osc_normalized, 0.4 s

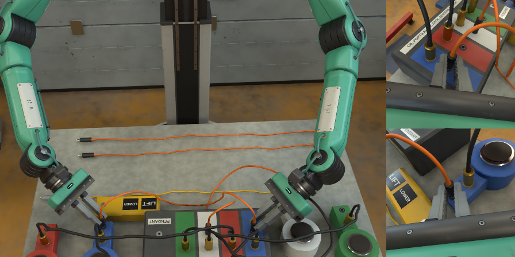R 684 -245 71, 49 68 -54, 81 -58 1, 12. L 744 136 115, 37 -76 -53, -90 -43 -1, 12. Base. Camera 1355 -41 1108, -68 3 -73, 5 100 0

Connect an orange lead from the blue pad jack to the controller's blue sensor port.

[-0.005, -0.003, -0.079, -0.025, 0.011, -0.175, 1.00, -0.008, 0.000, -0.079, 0.035, 0.014, 0.174, 1.00, 0.000, 0.000, 0.000]
